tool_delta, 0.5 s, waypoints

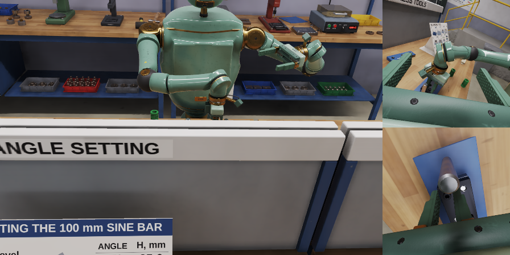R 124 729 1165, 0 100 -1, -3 -1 -100, 22. L 320 456 1235, -92 7 -39, -40 -13 91, 110. Base. Camera 806, 2 53 85, 100 -4 0

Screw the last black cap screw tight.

R497502500500500500478 L500500500 B500500500
